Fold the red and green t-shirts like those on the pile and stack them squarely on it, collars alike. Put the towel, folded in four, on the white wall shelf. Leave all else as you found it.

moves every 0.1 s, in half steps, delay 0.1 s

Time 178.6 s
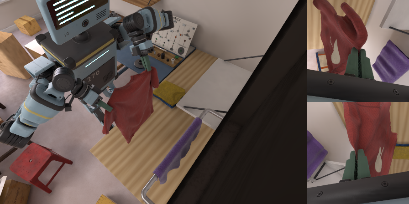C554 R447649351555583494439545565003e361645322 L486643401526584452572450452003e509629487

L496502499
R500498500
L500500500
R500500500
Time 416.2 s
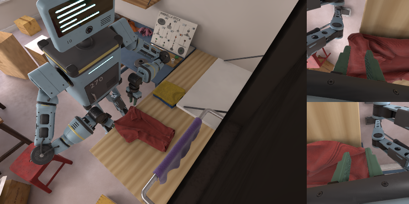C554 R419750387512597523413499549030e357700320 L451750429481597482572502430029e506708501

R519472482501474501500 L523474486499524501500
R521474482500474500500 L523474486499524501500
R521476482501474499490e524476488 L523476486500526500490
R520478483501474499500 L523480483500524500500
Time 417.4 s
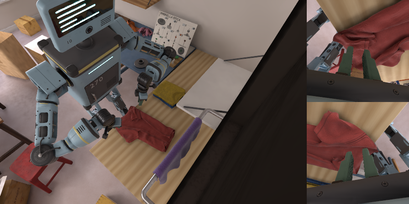C554 R433737376505596526400506495020e368689315 L465737419476596488524494403019e516695492

R524488485497476491500 L521486482493524496500
R524490488497476491500 L520488480493524496500
R526490486497476491500 L520490478493524496500
R526492486499478493500 L520492478493522496500
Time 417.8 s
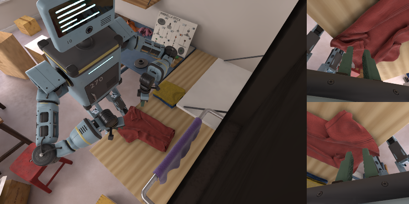C554 R438734372506597525404512476020e372687314 L470734415477597487505488401019e517692490

R526492486499478493500 L521494479493522496500
R527494488497476491500 L521496479492524494500
R526496489497478491500 L519496479493522496500
R516498493499486496500 L510498487497514497500
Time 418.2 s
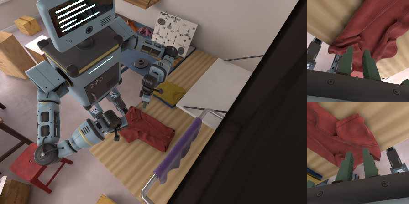C554 R444732369507597524410517460020e375685314 L475733410478597486487483402019e518690488

hold
hold
hold
hold
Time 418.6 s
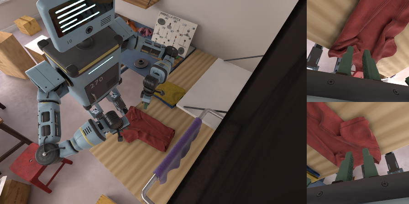C554 R446732368508597524413519454020e376685314 L476732409479597486481482404019e518689487

R530506493494498491480 L523506486493504493480
R562512487489494483500 L546512472486506486500
R575518485486492480500 L557516467483506483500
R572520485486492480500 L554518467483508480500
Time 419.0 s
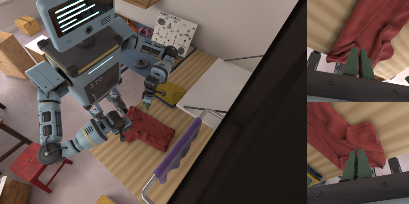C554 R452733367513597521415522451000e379686315 L480734406483597481477478405000e518689487

R570522482488492479500 L551522467483508480500
R568522481488492479500 L548524467485508481500
R567526482488492479500 L550526468485508481500
R567528482488492479500 L548526467483508483500
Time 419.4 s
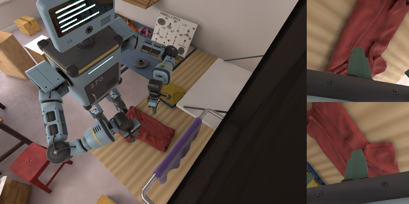C554 R468738364527595513423529444000e386688318 L492738398495595470468471410000e518690488

R562530481488494479500 L547528468482506481500
R561530479486494480500 L546530469483506480500
R558534479486492483500 L544534468487508481500
R558536479486492486500 L543536467489508483500
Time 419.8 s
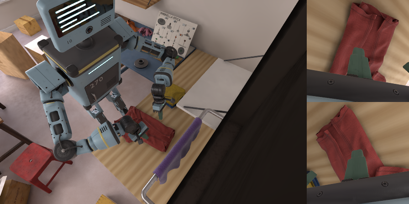C554 R482744360541591506431535437000e390692321 L502744391507591459459465416000e517692489

R558540479486492486500 L541540468490508484500
R555544479486492486500 L540544469492508483500
R553548479486492486500 L540546469490508482500
R547546479487492487500 L536544471490508484500
